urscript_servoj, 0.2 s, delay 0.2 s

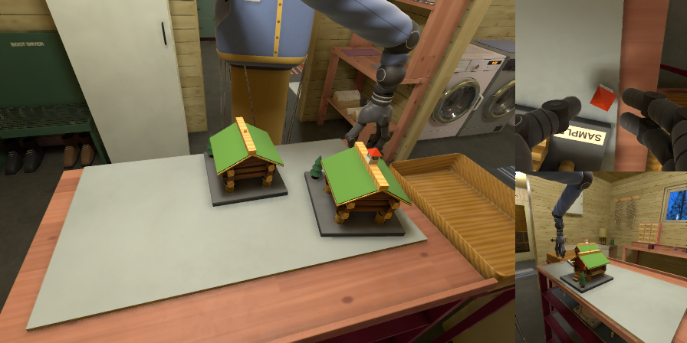R joints 98 -19 -112 91 -65 7 96, 527 373 91, 0 0 -100, -23 97 0, 44, tips 0 -34 177, 15 33 178, -15 33 178. Torso joints 816. Base. Camera 1296 -7 617, -76 1 -65, -2 100 5
servoj([1.7117, -0.3343, -1.9502, 1.5808, -1.1415, 0.1263, 1.6833])
rq_move(181)
set_thumb([0.000, -0.034, 0.177])
set_index([0.015, 0.033, 0.178])
set_middle([-0.015, 0.033, 0.178])
set_torso([0.816])
set_base([0.000, 0.000, 0.0000])

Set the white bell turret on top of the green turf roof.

servoj([1.6850, -0.3405, -1.9717, 1.5616, -1.1306, 0.1095, 1.6712])
rq_move(180)
set_thumb([0.000, -0.035, 0.177])
set_index([0.015, 0.032, 0.178])
set_base([0.000, 0.000, -0.0004])
